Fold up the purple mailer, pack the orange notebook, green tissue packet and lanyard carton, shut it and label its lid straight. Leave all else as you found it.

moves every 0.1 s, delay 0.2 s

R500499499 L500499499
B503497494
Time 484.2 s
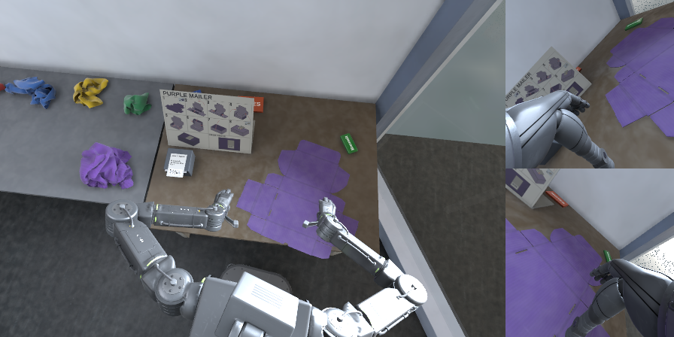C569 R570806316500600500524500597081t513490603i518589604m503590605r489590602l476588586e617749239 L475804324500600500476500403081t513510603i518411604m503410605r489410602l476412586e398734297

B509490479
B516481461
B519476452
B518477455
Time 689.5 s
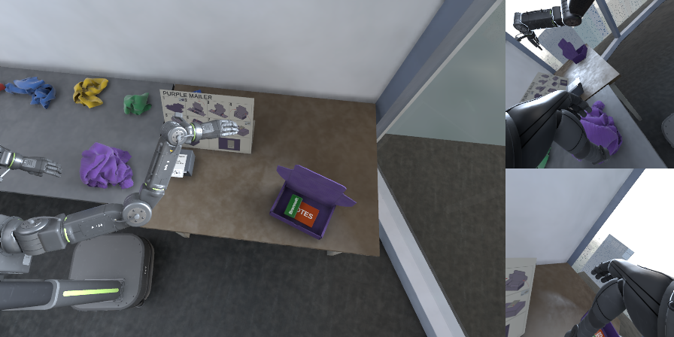C569 R473747384534592521589462524081t513486601i518593602m504593603r489594601l477592583e402750311 L294786356500600500400500499062t513498605i518424605m503424605r489423602l477422591e197729359

B561502510
B562502509
B561502510
B559502510
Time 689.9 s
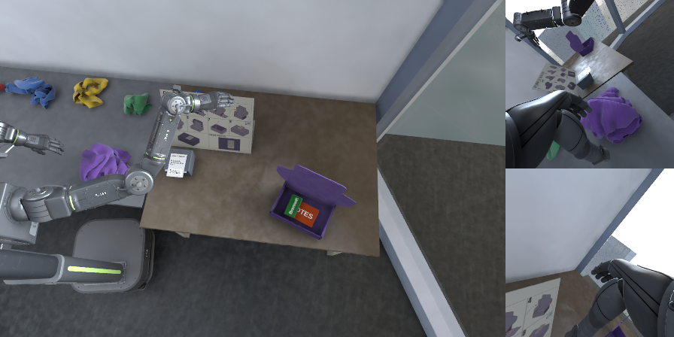C569 R469748414533592522589462526081t513486601i518593602m504593603r489594601l477592583e400750339 L291786381500600500400500496062t513498605i518424605m503424605r489423602l477422591e194728381

B556502509
B553501508
B548501507
B542501507
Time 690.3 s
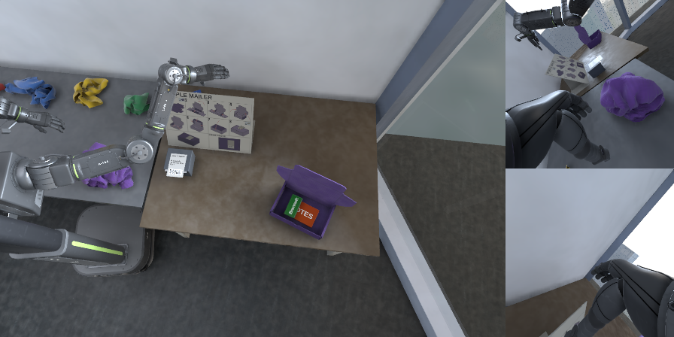C569 R464748444533592523588462529081t513486601i518593602m504593603r489594601l477592583e397750367 L287786406500600500400500493062t513498605i518424605m503424605r489423602l477422591e190728403

B535501506
B528501505
B521501503
B513500502
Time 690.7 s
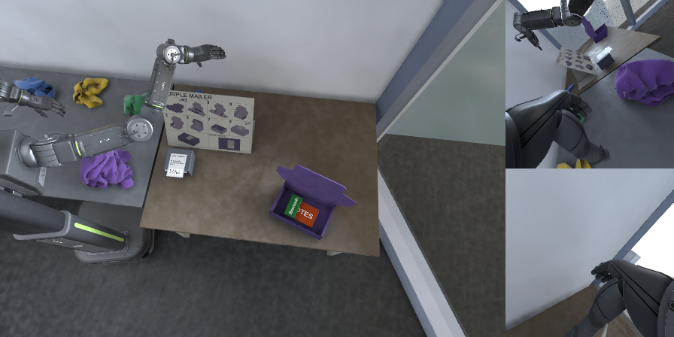C569 R460748466532592523587462530081t513486601i518593602m504593603r489594601l477592583e394750387 L283786425500600500400500491062t513498605i518424605m503424605r489423602l477422591e187728419

hold
hold
hold
hold
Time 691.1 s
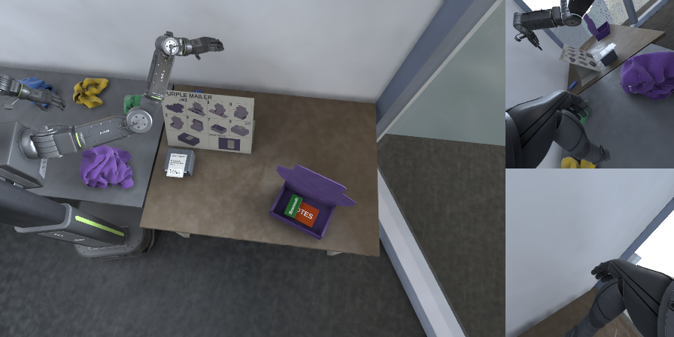C569 R458747474532592524587462531081t513486601i518593602m504593603r489594601l477592583e393750394 L282786431500600500400500490062t513498605i518424605m503424605r489423602l477422591e185728425

hold
hold
hold
hold
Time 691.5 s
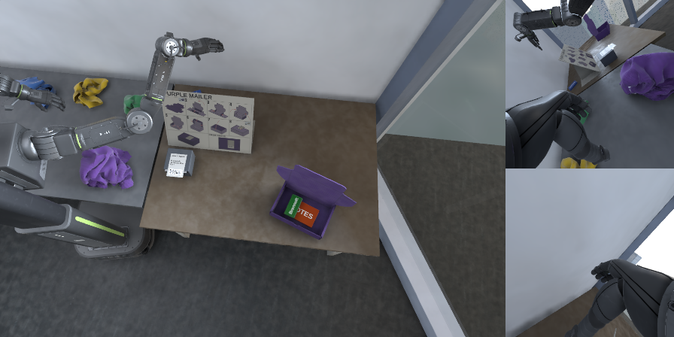C569 R458747473532592524587462531081t513486601i518593602m504593603r489594601l477592583e393750394 L282786430500600500400500490062t513498605i518424605m503424605r489423602l477422591e185728425

hold
R498498499
R496495503502499499500e496505507
R492490509504498498500e493508513
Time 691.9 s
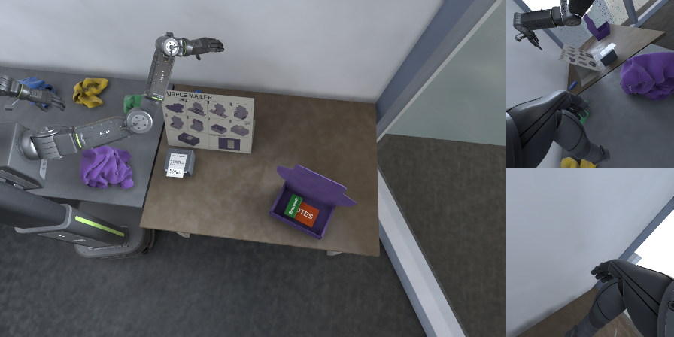C569 R458747473532592524587462531081t513486601i518593602m504593603r489594601l477592583e393750394 L282786430500600500400500490062t513498605i518424605m503424605r489423602l477422591e185728425

R488483514508497497500e488514522
R486478518511498497500e480518533
R485477517513499498500e471523541
R487482513514502499500e462525549
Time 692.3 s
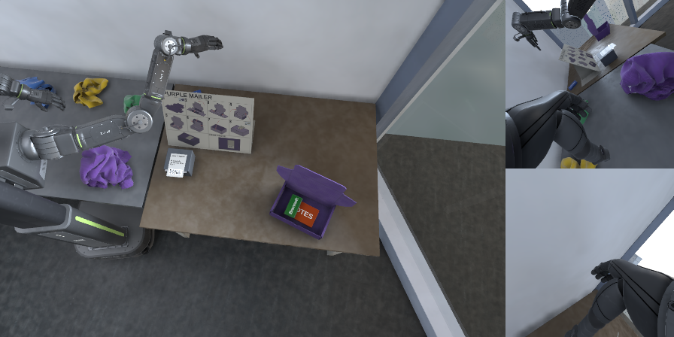C569 R457745475533590527586459531081t513486601i518593602m504593603r489594601l477592583e392752397 L282786430500600500400500490062t513498605i518424605m503424605r489423602l477422591e185728425

R488495506512505502500e452525554
R489516500509508507500e442523557
R486541496503509513500e433519556
R477569496496509518500e426514554
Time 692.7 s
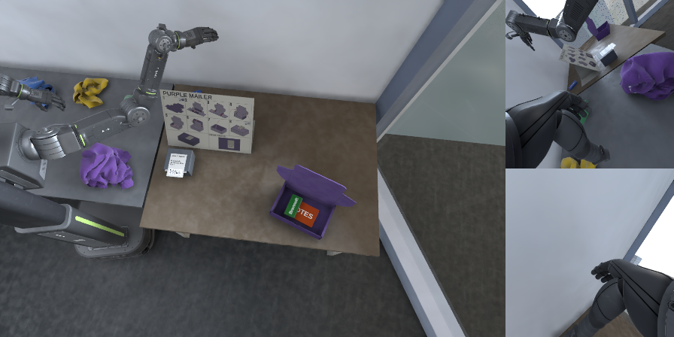C569 R453739481534585540585454525081t513486601i518593602m504593603r489594601l477592583e382760410 L282786430500600500400500490062t513498605i518424605m503424605r489423602l477422591e185728425

R463591499489507522500e421507550
R447607502483503525500e419502543
R431611505478498526500e421496535
R421606505476494525500e427492527
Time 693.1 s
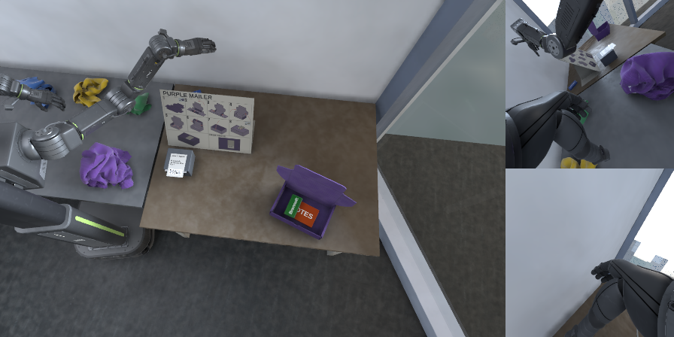C569 R448755480524589539593468516081t513486601i518593602m504593603r489594601l477592583e361765427 L282786430500600500400500491062t513498605i518424605m503424605r489423602l477422591e185728425

R418592504476491522500e436491519
R426574502479490518500e448492512
R442552500483491513500e463494507
R463531499489494508500e478495504
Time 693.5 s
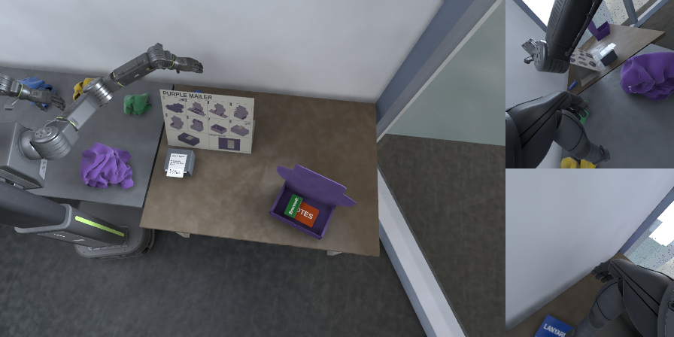C569 R426788481498598519597498523081t513486601i518593602m504593603r489594601l477592583e338764437 L282786430500600500400500491062t513498605i518424605m503424605r489423602l477422591e186728425

hold
hold
hold
hold
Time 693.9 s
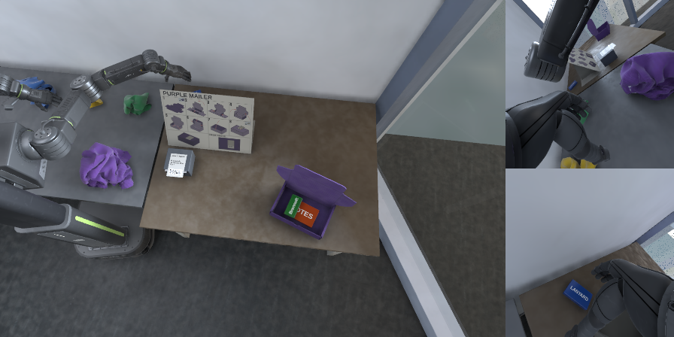C569 R411801481486599505595512530081t513486601i518593602m504593603r489594601l477592583e328763439 L282786430500600500400500491062t513498605i518424605m503424605r489423602l477422591e186728425

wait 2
Rt500500501i500499501
Rt500503502i500498502m500499501r500499500
Ri500496502m500498501r500498501l500499501
Rt500504502m500497502r500497501l500497502
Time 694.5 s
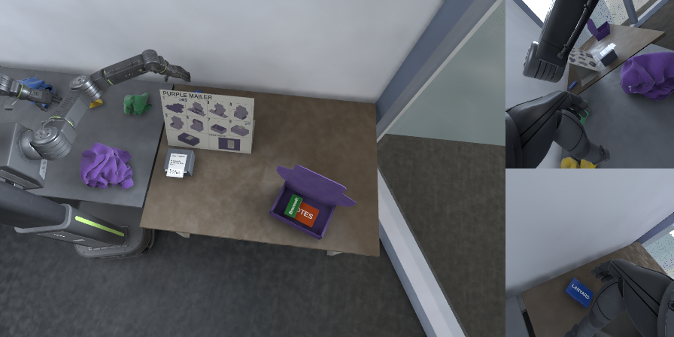C569 R410802481485599503594513530081t513485601i518593602m504593603r489594601l477592583e328762439 L282786430500600500400500490062t513498605i518424605m503424605r489423602l477422591e186728425

Rt500502501r500497501
hold
Rl500499501
hold
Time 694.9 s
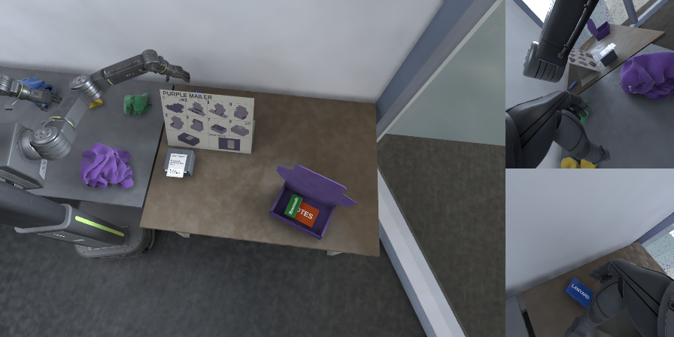C569 R410802481485599503594513530081t513490603i517586605m504590605r490590602l477589585e328762439 L282786430500600500400500490062t513498605i518424605m503424605r489423602l477422591e186728425

R499502499500500499500t500502501i500501500m500497500r500498500l500498501
R499517499498500496500t500505501i500499500m500498500l500498501
R499534499496499492500t500502501m500498500r500497500
R499548499495499488500t500502501i500501500r500497500l499499500
R500555499495499486500t500506502i500498501m500498500r500496500l499499501
R502554498495499486500t500503500i500498500m500496500
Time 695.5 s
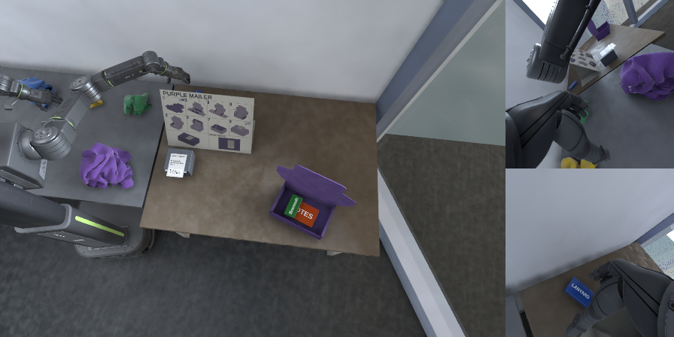C569 R411806481488599502595511530081t513493604i517585605m504588605r490588602l477584588e328765438 L282786430500600500400500490062t513498605i518424605m503424605r489423602l477422591e186728425

R506550498495499488500t500502501i500497501m500499500r500498500
R513540497496499491500t500499499i500501499m500499500
R521530496498500494500t499500500i500504499
R528521495t500505501i500502500m500498500
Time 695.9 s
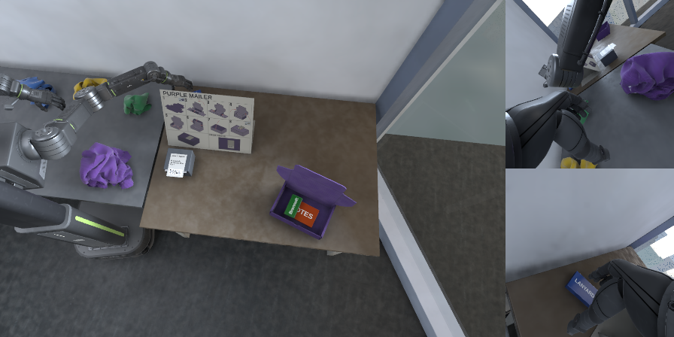C569 R412823481502600495595499531074t513497605i517582606m504585605r490584602l476583588e326777433 L282786430500600500400500490062t513498605i518424605m503424605r489423602l477422591e186728425

R532515495500500498500t499500500i500500499m500498500
R535511495t500502500i500501500m500499500
R534508495t500497499i500501499m500499500
R525505496t500501500i500499500
